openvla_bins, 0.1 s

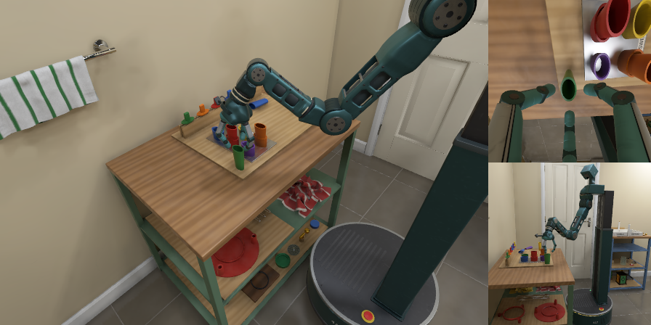R -17 -66 937, 6 76 65, 98 -18 12, 53, tips 0 -35 152, 30 17 153, -30 17 153. Base. Camera 679, -6 -76 -65

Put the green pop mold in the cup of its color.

128 128 128 128 128 128 92 128 128 128 128 128 128 128 128 128 128 128 128
